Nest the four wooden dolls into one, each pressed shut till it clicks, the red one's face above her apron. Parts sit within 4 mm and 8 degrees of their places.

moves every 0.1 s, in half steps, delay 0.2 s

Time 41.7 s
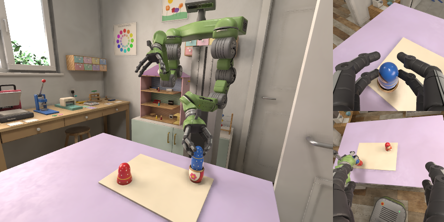C513 R478499466486575436408514537126t518426647i518574647m482574647r482426647e503515547 L533572388508561421400501491029t518522647i518478647m482477647r482524647e581539493

L502528502
L502514502r500477492
L502508502
hold
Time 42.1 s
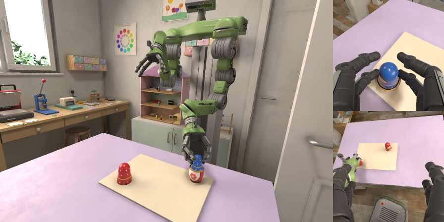C513 R478499466486575436408514537126t518426647i518574647m482574647r482426647e503515547 L533580388508561421400501491029t518522647i518478647m482477647r482524647e581541493

Lm500523492
hold
Lr500476492
Lt500503500i500498500m500521492r500478492
Lt500508500i500492500m500515494r500484494
Lt500513500i500487500m500508496r500491495
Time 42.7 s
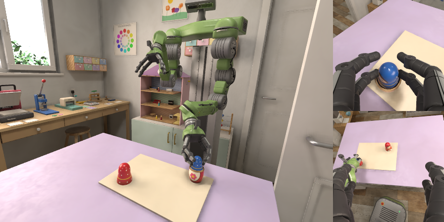C513 R478499466486575436408514537126t518426647i518574647m482574647r482426647e503515547 L533581388508561421400501491029t518523647i518477647m482477647r482524647e581541493

Lt500512500i500488500m500504496r500495496
Li500492500m500502497r500497497
Li500496500m500500498r500500498
Lm500498499r500502499
